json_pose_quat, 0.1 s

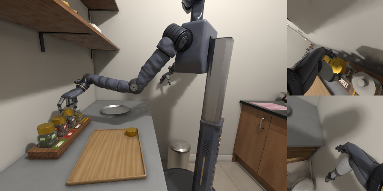R 442 -360 221, 0 0 -100, 100 0 0, 96, tips 15 -12 123, 21 106 124, 4 106 125, -13 107 122, -28 104 102. L 528 591 140, -3 19 -98, 11 -98 -19, 52, tips 15 -10 124, 24 -78 125, 7 -77 125, -10 -43 56, -22 -42 51. Base. Camera -249 866 395, 61 -76 -22, -78 -63 2
{"right": {"position": [0.442, -0.360, 0.221], "rotation": [0.001, -0.707, -0.708, -0.002], "gripper": 0.096, "thumb": [0.015, -0.012, 0.123], "index": [0.021, 0.106, 0.124], "middle": [0.004, 0.106, 0.125], "ring": [-0.013, 0.107, 0.122], "little": [-0.028, 0.104, 0.102]}, "left": {"position": [0.528, 0.591, 0.140], "rotation": [0.096, -0.994, -0.054, 0.009], "gripper": 0.052, "thumb": [0.015, -0.010, 0.124], "index": [0.024, -0.078, 0.125], "middle": [0.007, -0.077, 0.125], "ring": [-0.010, -0.043, 0.056], "little": [-0.022, -0.042, 0.051]}, "base": [0.000, 0.000, 0.000]}

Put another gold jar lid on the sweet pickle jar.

{"left": {"position": [0.528, 0.594, 0.135], "rotation": [0.042, -0.998, -0.054, 0.005], "gripper": 0.037, "thumb": [0.016, -0.033, 0.121], "index": [0.023, -0.068, 0.123], "middle": [0.006, -0.065, 0.122], "little": [-0.021, -0.042, 0.051]}}
